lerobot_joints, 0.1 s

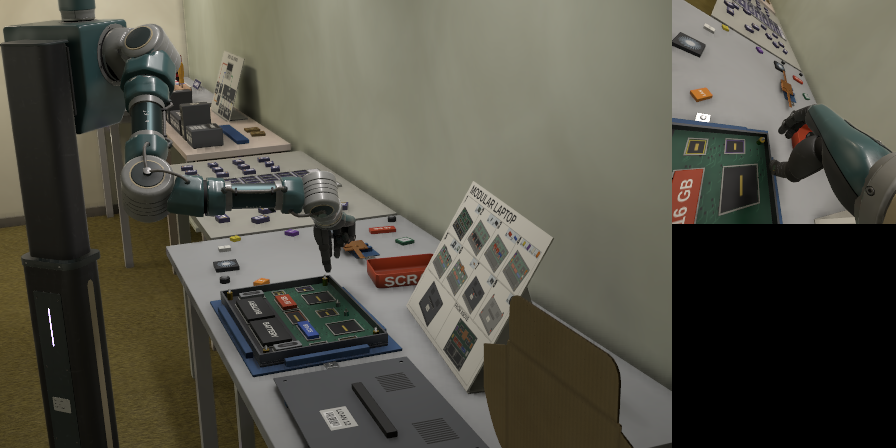R joints -48 19 64 95 96 -71 -78, 133 -514 85, 17 4 -98, 96 24 17, 44, tips 15 17 125, 23 76 125, 7 76 125, -10 41 66, -22 40 59. Torso joints 812. Base. Camera -1557 -1327 704, 87 41 -28, 41 -91 -4
{"j1.pos": -47.9, "j2.pos": 19.1, "j3.pos": 63.6, "j4.pos": 95.2, "j5.pos": 95.7, "j6.pos": -71.5, "j7.pos": -78.3, "grip.pos": 46, "thumb_x.pos": 15.2, "thumb_y.pos": 17.3, "thumb_z.pos": 124.6, "index_x.pos": 23.3, "index_y.pos": 76.1, "index_z.pos": 125.2, "middle_x.pos": 6.6, "middle_y.pos": 76.4, "middle_z.pos": 125.2, "ring_x.pos": -9.8, "ring_y.pos": 40.7, "ring_z.pos": 66.0, "little_x.pos": -21.8, "little_y.pos": 39.5, "little_z.pos": 59.2, "t1.pos": 812.1, "forward.pos": 0.0, "left.pos": 0.0, "turn_left.pos": 0.0}

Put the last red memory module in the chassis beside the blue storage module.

{"j1.pos": -47.7, "j2.pos": 19.4, "j3.pos": 63.6, "j4.pos": 94.8, "j5.pos": 95.8, "j6.pos": -71.5, "j7.pos": -78.4, "grip.pos": 46, "thumb_x.pos": 14.9, "thumb_y.pos": 16.6, "thumb_z.pos": 124.6, "index_x.pos": 23.3, "index_y.pos": 76.2, "index_z.pos": 125.2, "middle_x.pos": 6.5, "middle_y.pos": 76.5, "middle_z.pos": 125.1, "ring_x.pos": -9.8, "ring_y.pos": 40.5, "ring_z.pos": 65.5, "little_x.pos": -21.6, "little_y.pos": 39.5, "little_z.pos": 59.3, "t1.pos": 812.1, "forward.pos": -12.8, "left.pos": -32.9, "turn_left.pos": 3.0}
